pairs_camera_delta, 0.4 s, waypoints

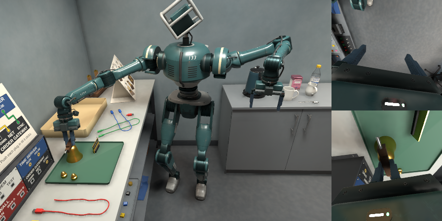R -476 163 1093, 6 97 24, 100 -7 3, 18. L 473 -20 1050, 4 87 49, 95 12 -30, 110. Base. Camera 750, -4 -87 -49

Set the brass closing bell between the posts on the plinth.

R: position x=-7 y=-74 z=+6 rotation rx=+0.3 ry=-1.4 rz=-0.4 grip=-17 | L: position x=+0 y=+0 z=+0 | base forward=+0 left=+0 turn_left=+0.0
